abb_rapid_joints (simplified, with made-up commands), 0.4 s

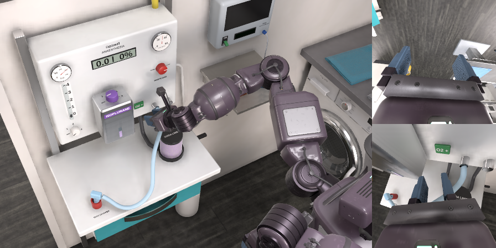R joints 96 133 -95 117 -135 65 94, 438 -733 246, 30 -78 -55, -94 -35 -1, 32. L joints 155 46 -91 80 -42 102 -111, 531 -16 525, 0 0 -100, 0 100 0, 94. Torso joints 177. Camera 875 187 1364, -35 -56 -75, -87 49 4
T_ROB_R: MoveAbsJ [95.9,133.3,-94.5,117.1,-135.1,65.4,94.0], v10, fine, tool0;
T_ROB_R: g_MoveTo 32.1;
T_ROB_L: MoveAbsJ [154.8,46.0,-91.3,80.4,-42.1,101.5,-111.4], v10, fine, tool0;
T_ROB_L: g_MoveTo 94.0;
Set_torso [177.3];

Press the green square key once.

T_ROB_R: MoveAbsJ [98.3,135.8,-88.4,127.7,-131.9,76.4,94.6], v200, fine, tool0;
T_ROB_R: g_MoveTo 93.9;
T_ROB_L: MoveAbsJ [154.8,46.0,-91.3,80.5,-42.1,101.4,-111.4], v10, fine, tool0;
